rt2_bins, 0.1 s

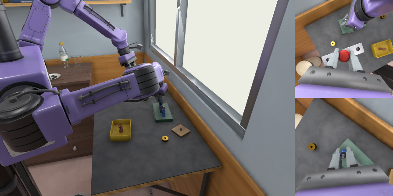R 629 65 58, 33 18 -93, 48 -88 0, 18. L 533 181 187, 22 -30 -93, -82 -58 0, 33. Base. Camera 143 -639 558, 43 75 -50, 86 -50 -2

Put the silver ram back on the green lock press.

0 128 128 128 128 128 128 221 128 128 128 128 128 128 194 128 128 128
